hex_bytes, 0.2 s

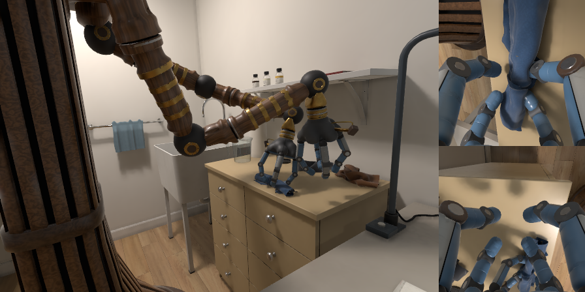R 332 235 715, 15 99 8, -96 12 27, 50, tips 0 -35 179, 35 0 179, 0 35 179, -35 0 179. L 201 319 862, -34 92 -17, 25 26 93, 49, tips 0 35 178, 34 0 179, 0 -34 179, -34 0 179. Base. Camera 494, -1 18 98, 100 7 0

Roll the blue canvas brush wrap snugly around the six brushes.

800800800800800800BDF8008008008008008008008008008008008007D882E7E976375680ABC98007FA7FE7E48027F680281C7F581B8057F9800800800
